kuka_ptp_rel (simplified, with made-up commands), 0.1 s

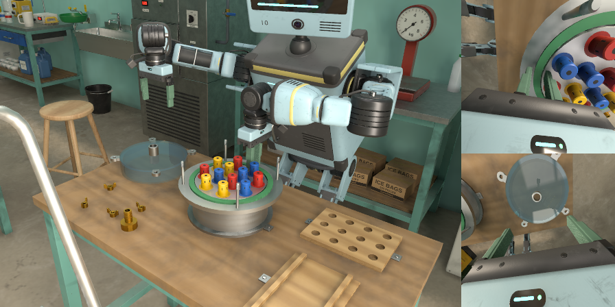R joints 133 63 -82 109 -75 109 -131, 444 -338 1096, 0 0 -100, 0 -100 0, 110. L joints 124 22 -93 111 -83 87 -1, 414 39 969, 0 -1 -100, 100 0 0, 25. Torso joints 411. Base. Camera 1315 649 1522, -71 -55 -43, -62 79 1

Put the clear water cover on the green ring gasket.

R: PTP_REL {A1 -0.49, A2 0.03, A3 -0.30, A4 -0.28, A5 -0.60, A6 -0.52, A7 1.23}
L: PTP_REL {A1 0.46, A2 0.00, A3 0.45, A4 -0.14, A5 0.63, A6 0.44, A7 -0.10}
